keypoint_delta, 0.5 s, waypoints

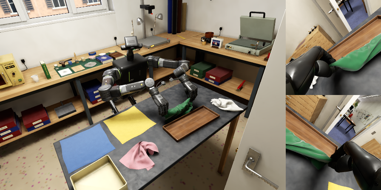R 93 733 899, 11 98 -17, 53 -20 -82, 0, tips 16 38 125, 21 52 126, 6 49 126, -12 47 122, -28 49 110. L 296 732 1032, 12 98 -17, -53 21 82, 0, tips 15 -40 125, 21 -53 126, 3 -49 126, -13 -47 122, -27 -48 110. Base. Camera 823, -4 54 84, 100 8 0

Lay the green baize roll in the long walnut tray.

R544496465516495473514490474t504542476i498476488m499487493r500500500l500500500 L546497461517493474515488475t506461477i498524488m502514492r500499500l500500500 B500500500
